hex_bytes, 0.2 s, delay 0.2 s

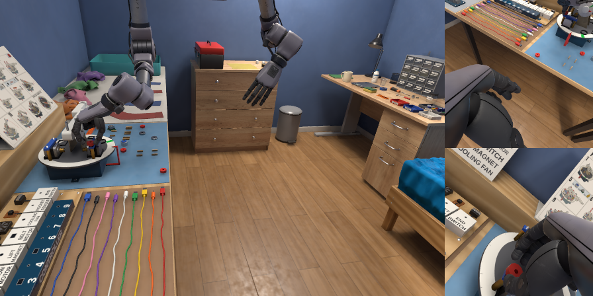R -420 424 822, -15 99 -2, -97 -15 -21, 24, tips 18 30 123, 22 68 125, 5 69 125, -12 43 55, -28 40 51. L 136 300 1080, -36 81 47, 40 -32 86, 96, tips 15 12 123, 26 -105 124, 5 -106 125, -16 -106 122, -40 -102 103. Base. Camera 568, 2 46 89, 100 -5 0

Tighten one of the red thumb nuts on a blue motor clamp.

8017EB8017FD8422B2C77800800800800800800800800800800800800800800800800800800800800800000800800800800800800800800800800800800800800800800800800
